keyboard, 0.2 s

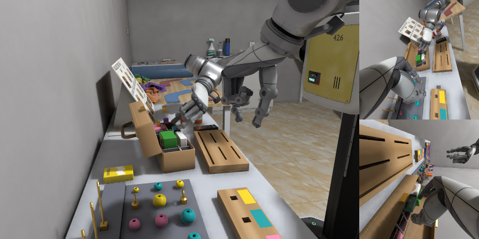R -13 259 758, -78 60 -20, 22 -3 -97, 29, tips 13 20 134, 16 82 136, 7 47 79, -11 44 70. L 127 150 466, 0 100 0, 62 0 -78, 13, tips 15 -30 134, 16 -71 136, 7 -47 79, -11 -43 71. Base. Camera 354, -1 31 95, 100 3 0

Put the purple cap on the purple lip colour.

R> r2
